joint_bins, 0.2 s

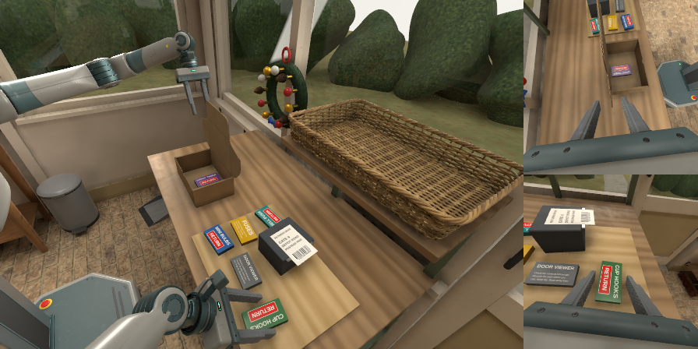R joints 62 89 -83 118 -147 44 69, 582 -578 34, 71 -16 -69, -22 -98 0, 72. L joints 92 24 -67 55 -81 98 -58, 766 153 236, -2 -42 -91, -100 4 1, 50. Torso joints 635. Base. Camera 427 -770 642, 46 64 -61, 83 -56 3

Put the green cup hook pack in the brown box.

128 128 128 127 128 128 128 143 128 128 128 128 128 128 128 100 128 128 128 128
